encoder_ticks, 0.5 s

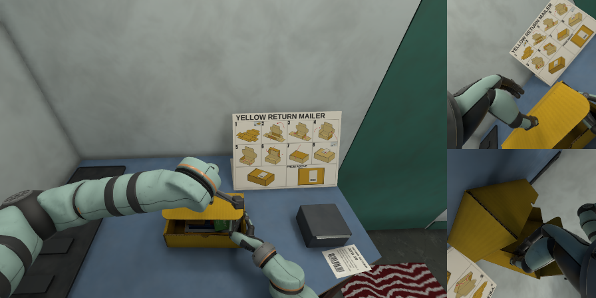R joints 3 14 -31 101 -59 5 -19, 472 -46 913, 100 0 3, 0 100 7, 0, tips 13 24 104, 17 33 102, 4 35 103. L joints 66 34 -59 119 68 -120 119, 465 30 1035, 17 -1 -99, -98 7 -17, 51, tips 13 -7 104, 17 -71 105, 3 -71 105. Torso joints 308. Base. Head 0 35. Camera 114 0 1449, 78 0 -63, 0 -100 0
2082,2205,1694,3192,1376,2101,1827,0,13,24,104,17,33,102,4,35,103,2795,2438,1374,3400,2824,680,3401,51,13,-7,104,17,-71,105,3,-71,105,308,0,0,2048,2049,2447

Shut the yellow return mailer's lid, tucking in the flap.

2081,2204,1696,3191,1375,2104,1825,0,13,23,104,17,34,102,4,36,103,2758,2442,1351,3399,2750,753,3346,51,13,-7,104,17,-71,105,3,-71,105,308,0,0,2048,2049,2447
